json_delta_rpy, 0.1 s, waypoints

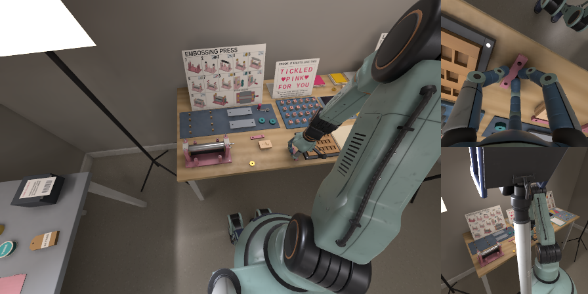R 321 -206 11, 0 0 -100, 7 100 0, 15, tips 0 -19 147, 11 9 146, -11 9 145. Base. Camera 37 201 694, 47 -7 -88, -14 -99 0

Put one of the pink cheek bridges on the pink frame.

{"arm": {"position": {"x": -0.1, "y": 0.6, "z": 0.6}, "rotation": {"roll": 0.0, "pitch": 0.0, "yaw": -0.5}, "grip": 0.00, "thumb": {"thumb_x": 0.0, "thumb_y": 8.6, "thumb_z": -3.1}, "index": {"index_x": -2.5, "index_y": -5.0, "index_z": -1.8}, "middle": {"middle_x": 0.4, "middle_y": -4.8, "middle_z": -1.1}}, "base": {"forward": 0.7, "left": 0.4, "turn_left": 0.0}}
